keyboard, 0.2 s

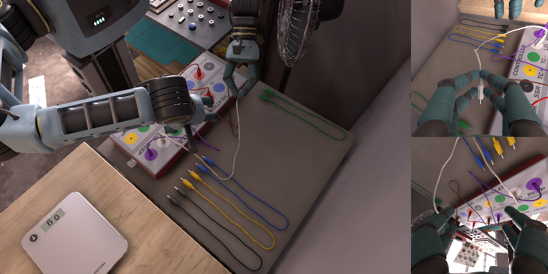R -56 568 375, 8 90 44, -97 17 -19, 84, tips 19 -50 131, 19 50 131, -19 50 131, -19 -50 131. L 71 605 481, -7 73 -68, -95 15 26, 0, tips 19 7 130, 19 -7 130, -19 -10 131, -19 14 131. Base. Camera 751, -3 87 49, 100 4 0

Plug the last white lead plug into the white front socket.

R> d38 f8 w8 i13 e7 j1
